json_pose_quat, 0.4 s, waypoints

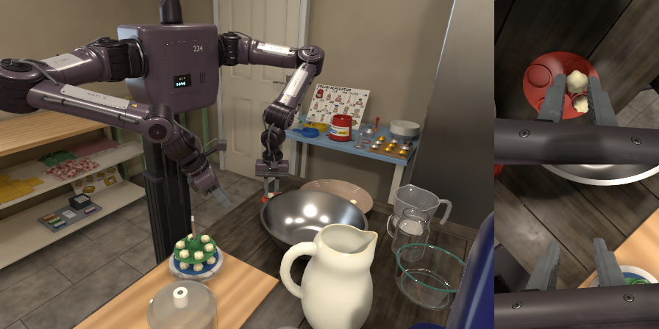R 438 -122 153, 26 46 -85, 87 -50 0, 35. L 385 134 49, 0 0 -100, -76 -64 0, 22. Base. Camera 1023 -602 618, -65 63 -43, 70 72 0
{"right": {"position": [0.438, -0.122, 0.153], "rotation": [0.138, -0.832, -0.480, -0.239], "gripper": 0.035}, "left": {"position": [0.385, 0.134, 0.049], "rotation": [0.001, 0.907, -0.422, 0.000], "gripper": 0.022}, "base": [0.000, 0.000, 0.000]}

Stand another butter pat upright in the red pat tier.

{"right": {"position": [0.438, -0.122, 0.154]}, "left": {"position": [0.385, 0.134, 0.025], "rotation": [0.001, 0.907, -0.422, 0.001], "gripper": 0.021}}
